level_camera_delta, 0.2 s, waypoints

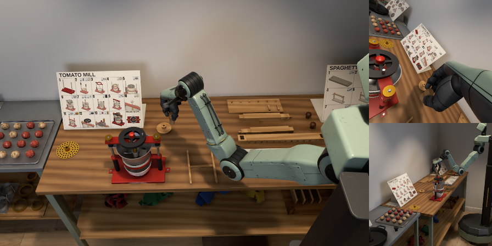R -69 867 898, 0 100 0, -53 0 85, 18, tips 19 36 149, 31 72 150, 8 74 149, -13 52 68. Base. Camera 1948, -1 72 70, 100 2 0

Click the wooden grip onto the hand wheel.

R459481470500497500485t501512497i499494498m500493497r500500500
